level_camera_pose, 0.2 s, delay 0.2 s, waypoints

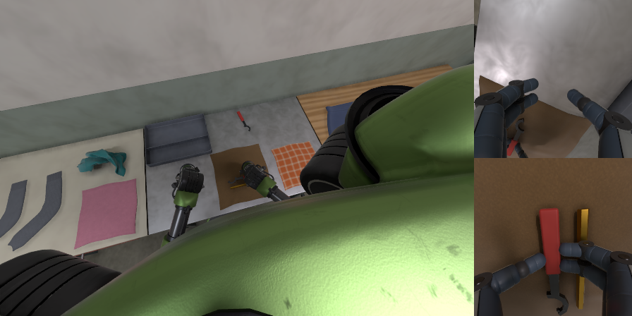R 58 854 241, 0 100 -1, 25 -1 -97, 15, tips 0 -17 128, 12 15 130, -12 14 130. L -199 760 194, 0 100 0, -56 0 83, 40, tips 0 29 145, 12 -28 147, -12 -28 147. Base. Head -24 67. Camera 861, 0 92 38, 100 0 0
R515713310500600499525499403015t500500500i500500500m500500500 L450690299500600500444500583040t500500500i500500500m500500500 B500500500 E500500

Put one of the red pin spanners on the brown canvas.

R515714310500600500524500403025t500494500i500507500m500507500 E501499
